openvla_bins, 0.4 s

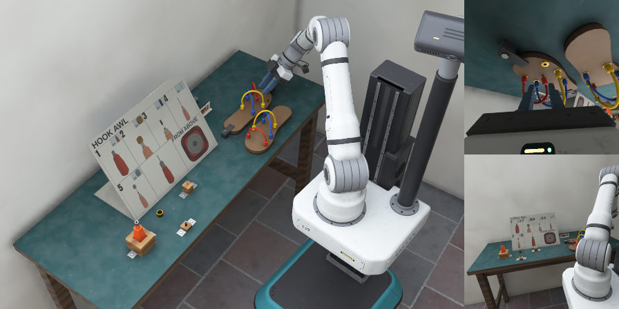R 117 -246 2147, -59 66 46, 28 70 -65, 28. Base. Camera 1486, -2 -68 -73

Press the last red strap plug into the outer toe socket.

128 131 126 129 130 127 65 128 128 128
